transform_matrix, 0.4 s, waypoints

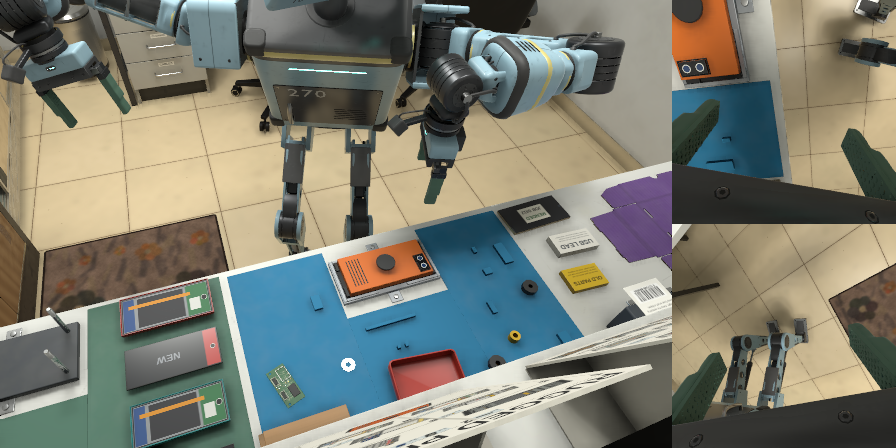R 381 -427 216, 7 32 -95, 2 -95 -32, 110. L 423 208 143, 0 -2 -100, -100 -3 0, 110. Base. Camera 1080 32 770, -64 0 -77, -4 100 4
right matrix: 0.998 0.021 0.067 0.381 -0.001 -0.948 0.318 -0.427 0.071 -0.318 -0.946 0.216; gripper: 0.110
left matrix: 0.031 -1.000 -0.003 0.423 -0.999 -0.031 -0.021 0.208 0.021 0.003 -1.000 0.143; gripper: 0.110
base: 0.000 0.000 0.000

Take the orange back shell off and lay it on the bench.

right matrix: 0.993 0.095 0.066 0.380 0.049 -0.860 0.509 -0.403 0.105 -0.502 -0.859 0.193
